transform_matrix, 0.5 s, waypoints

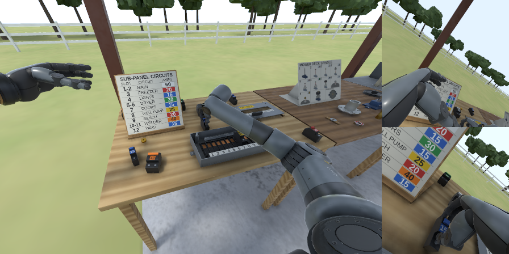R 708 -289 59, 0 0 -100, 100 -3 0, 34, tips 16 20 123, 26 70 124, 6 71 124, -13 40 60. L 587 137 370, 19 -94 -27, -98 -18 -5, 96, tips 17 13 122, 29 -106 124, 6 -107 125, -18 -107 121. Base. Camera 133 -26 496, 76 -24 -61, -30 -95 0
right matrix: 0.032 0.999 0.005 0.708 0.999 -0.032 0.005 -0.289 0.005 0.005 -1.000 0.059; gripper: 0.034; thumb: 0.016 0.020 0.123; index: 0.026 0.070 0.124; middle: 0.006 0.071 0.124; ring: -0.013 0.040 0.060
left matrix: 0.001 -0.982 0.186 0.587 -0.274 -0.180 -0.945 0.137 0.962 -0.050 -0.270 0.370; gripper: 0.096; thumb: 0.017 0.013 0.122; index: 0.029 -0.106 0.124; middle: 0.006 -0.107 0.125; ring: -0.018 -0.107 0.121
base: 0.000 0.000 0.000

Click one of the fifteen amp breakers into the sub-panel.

right matrix: 0.032 0.999 0.006 0.706 0.999 -0.032 0.005 -0.291 0.005 0.006 -1.000 0.128; gripper: 0.019; thumb: 0.020 0.052 0.113; index: 0.025 0.054 0.119; middle: 0.006 0.055 0.118; ring: -0.013 0.041 0.057
left matrix: 0.001 -0.982 0.187 0.587 -0.274 -0.180 -0.945 0.137 0.962 -0.050 -0.270 0.371
